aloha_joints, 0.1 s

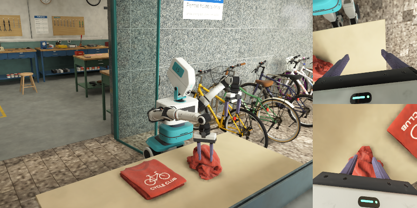R joints 114 17 -124 30 -52 94 67, 640 -271 932, 6 9 -99, -85 -52 -10, 58. L joints 155 41 -126 93 135 -101 41, 394 253 1054, 0 0 -100, 0 100 0, 128. Torso joints 200. Base. Camera 1660 -1396 1741, -77 56 -30, 58 81 2
[2.704, 0.720, -2.202, 1.624, 2.355, -1.767, 0.713, 1.00, 1.994, 0.302, -2.160, 0.523, -0.910, 1.634, 1.163, 0.46, 0.200, 0.000, 0.000, 0.000]

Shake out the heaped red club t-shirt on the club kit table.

[2.703, 0.719, -2.202, 1.623, 2.355, -1.767, 0.713, 1.00, 1.958, 0.289, -2.153, 0.458, -0.881, 1.665, 1.271, 0.46, 0.200, 0.000, 0.000, 0.000]
